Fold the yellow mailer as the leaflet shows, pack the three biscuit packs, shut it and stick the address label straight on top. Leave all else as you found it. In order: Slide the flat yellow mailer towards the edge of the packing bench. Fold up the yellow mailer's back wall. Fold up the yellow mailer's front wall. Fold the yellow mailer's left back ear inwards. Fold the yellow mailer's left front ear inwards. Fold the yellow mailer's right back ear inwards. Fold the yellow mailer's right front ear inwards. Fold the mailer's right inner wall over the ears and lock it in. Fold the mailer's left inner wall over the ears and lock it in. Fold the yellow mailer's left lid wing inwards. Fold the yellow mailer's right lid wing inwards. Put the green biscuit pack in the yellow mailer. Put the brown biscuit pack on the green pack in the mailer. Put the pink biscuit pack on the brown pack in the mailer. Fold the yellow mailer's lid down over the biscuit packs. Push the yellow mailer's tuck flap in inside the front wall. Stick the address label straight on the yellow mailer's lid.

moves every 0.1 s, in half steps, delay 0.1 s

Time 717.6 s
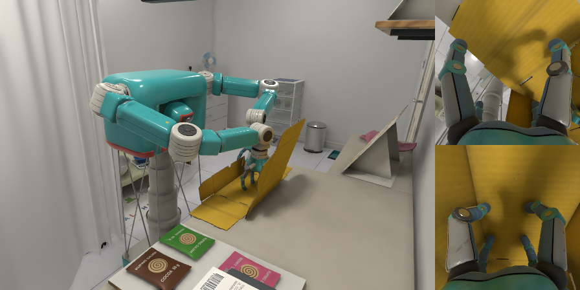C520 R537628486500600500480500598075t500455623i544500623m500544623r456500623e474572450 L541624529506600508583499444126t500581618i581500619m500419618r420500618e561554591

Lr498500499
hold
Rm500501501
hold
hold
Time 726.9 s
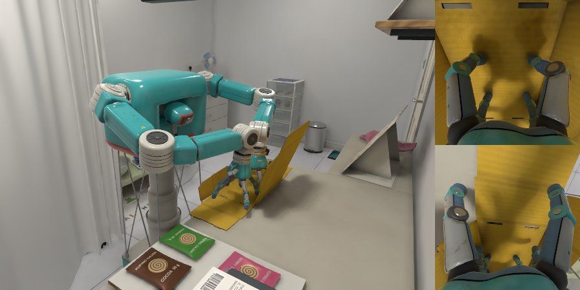C520 R516623460491599496466500594126t500419618i581500619m500581619r419500618e458570426 L537628491500600500598500518089t500551623i551500623m500449623r449500623e551560561

R447498444508448487500
R455500431508442490500
R463496429503442498500
R454486430494446506500
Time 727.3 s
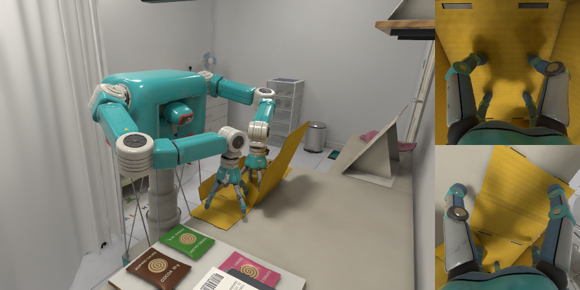C520 R508623449499600499438500578126t500419618i581500619m500581619r419500618e444569416 L537628492500600500598500518089t500551624i551500623m500449623r449500623e551560561

R468482433493450507500
R517486434497456502500 Li498500502r494500501
R560490434503460501500
R577488435504462499500
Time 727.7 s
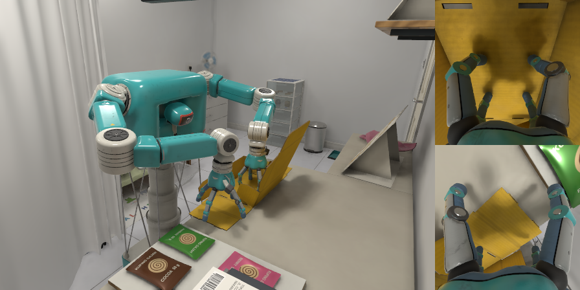C520 R503620435497600495414500550126t500419618i581500619m500581619r419500618e437564411 L537628492500600500598500518089t500551624i551500623m500449623r449500623e551560561

R577488435505462497500 Lm500500501r494500500
R576490433505462497500 Lm500501500
R574492442503462498500
R572494464503462498500 Lm500502500
